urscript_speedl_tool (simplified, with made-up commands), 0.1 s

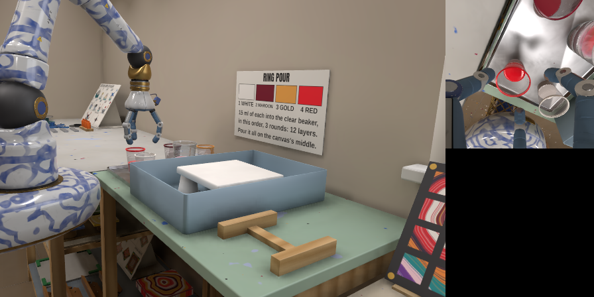R -257 177 1082, -1 100 0, 58 0 -81, 77, tips 0 -47 147, 40 23 147, -40 23 147. Base. Camera 290, 1 18 98, 100 -4 0

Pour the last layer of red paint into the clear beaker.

speedl(in_tool([-0.021, -0.002, 0.054, 0.00, 0.04, 0.01]), a=5)
rq_move(115)
set_thumb([0.000, 0.000, 0.000])
set_index([0.000, 0.000, 0.000])
set_middle([0.000, 0.000, 0.000])
set_base([0.000, 0.000, 0.00])
